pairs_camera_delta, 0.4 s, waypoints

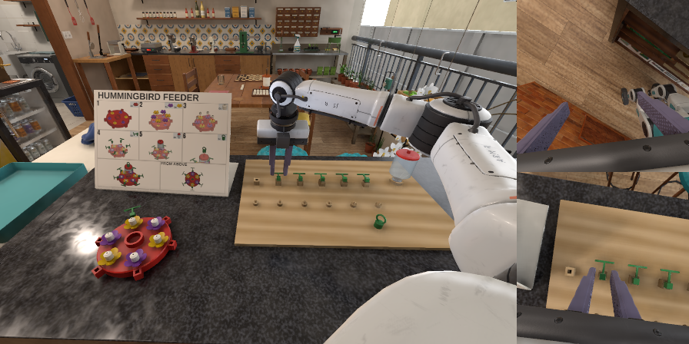R 62 -5 678, 0 70 72, 100 2 -2, 28. L -494 208 -23, 0 83 56, 76 -36 53, 128. Base. Head -40 34. Camera 437, 0 -83 -56

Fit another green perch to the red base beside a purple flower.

R: position x=+0 y=+14 z=+9 rotation rx=+0.1 ry=+0.0 rz=+0.1 | L: position x=-1 y=+0 z=+0 | base forward=+0 left=+0 turn_left=+0.0 | head pan=+0.9 tilt=+0.0
